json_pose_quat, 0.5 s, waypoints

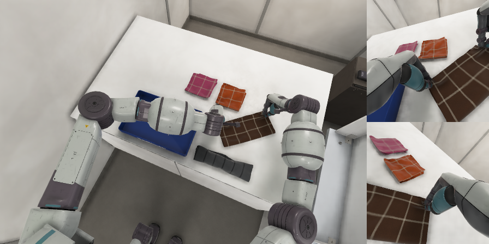R 962 -238 844, -23 6 -97, 83 53 -17, 0, tips 17 50 153, 25 62 154, 9 56 78. L 808 -46 840, -2 -24 -97, -87 -47 13, 0, tips 21 -48 154, 27 -64 155, 9 -56 78. Base. Camera 404 -83 1847, 30 20 -93, 45 -89 -4
{"right": {"position": [0.962, -0.238, 0.844], "rotation": [0.116, -0.485, -0.866, 0.031], "gripper": 0.000, "thumb": [0.017, 0.050, 0.153], "index": [0.025, 0.062, 0.154], "middle": [0.009, 0.056, 0.078]}, "left": {"position": [0.808, -0.046, 0.840], "rotation": [0.110, 0.854, -0.505, 0.053], "gripper": 0.000, "thumb": [0.021, -0.048, 0.154], "index": [0.027, -0.064, 0.155], "middle": [0.009, -0.056, 0.078]}, "base": [0.000, 0.000, 0.000]}

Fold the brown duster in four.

{"right": {"position": [0.963, -0.238, 0.835], "rotation": [0.115, -0.486, -0.866, 0.031], "thumb": [0.023, 0.062, 0.149], "index": [0.027, 0.050, 0.150], "middle": [0.009, 0.056, 0.079]}, "left": {"position": [0.808, -0.046, 0.831], "rotation": [0.109, 0.854, -0.505, 0.055], "thumb": [0.023, -0.065, 0.149], "index": [0.028, -0.048, 0.149]}}
